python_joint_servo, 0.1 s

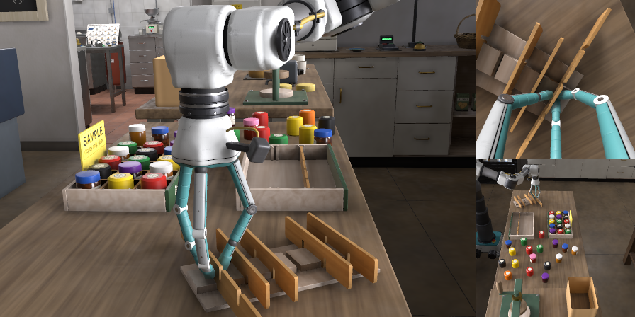R joints 68 6 -90 84 68 -85 50, 542 120 29, 0 0 -100, 87 49 0, 6, tips 0 -11 200, 8 5 200, -5 4 200. Torso joints 461. Base. Camera 404 735 351, 15 -95 -27, -99 -15 -3
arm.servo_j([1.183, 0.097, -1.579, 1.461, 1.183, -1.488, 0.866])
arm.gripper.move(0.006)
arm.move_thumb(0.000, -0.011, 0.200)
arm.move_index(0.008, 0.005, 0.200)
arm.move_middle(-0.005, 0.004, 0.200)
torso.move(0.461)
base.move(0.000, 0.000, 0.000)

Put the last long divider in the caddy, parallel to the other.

arm.servo_j([1.197, 0.104, -1.567, 1.482, 1.195, -1.506, 0.873])
arm.gripper.move(0.032)
arm.move_thumb(0.000, 0.022, 0.184)
arm.move_index(-0.029, -0.017, 0.177)
arm.move_middle(0.031, -0.018, 0.177)
